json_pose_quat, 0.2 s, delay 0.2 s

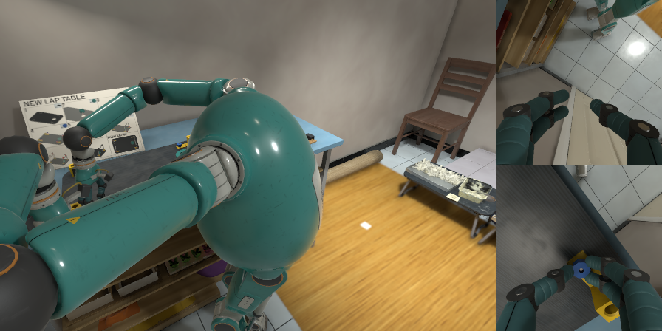R 490 30 889, 5 5 -100, -4 100 5, 13, tips 0 -15 144, 12 16 146, -12 14 146. L 307 316 1016, 0 -1 -100, -94 34 -1, 27, tips 0 23 145, 12 -21 147, -12 -21 147. Base. Camera -116 626 1466, 13 -83 -54, -99 -15 -1
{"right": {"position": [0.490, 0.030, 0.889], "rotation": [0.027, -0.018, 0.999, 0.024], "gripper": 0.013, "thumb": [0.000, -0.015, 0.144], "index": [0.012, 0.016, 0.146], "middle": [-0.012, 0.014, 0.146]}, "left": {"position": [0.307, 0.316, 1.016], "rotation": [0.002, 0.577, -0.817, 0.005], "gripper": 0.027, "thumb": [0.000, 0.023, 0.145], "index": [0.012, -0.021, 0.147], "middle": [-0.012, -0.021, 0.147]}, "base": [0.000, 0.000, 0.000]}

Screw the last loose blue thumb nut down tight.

{"right": {"position": [0.489, 0.030, 0.889], "rotation": [0.013, 0.400, 0.916, 0.033], "gripper": 0.000, "thumb": [0.000, -0.003, 0.140], "index": [0.012, 0.005, 0.141], "middle": [-0.012, 0.002, 0.141]}, "left": {"position": [0.307, 0.315, 1.016]}}
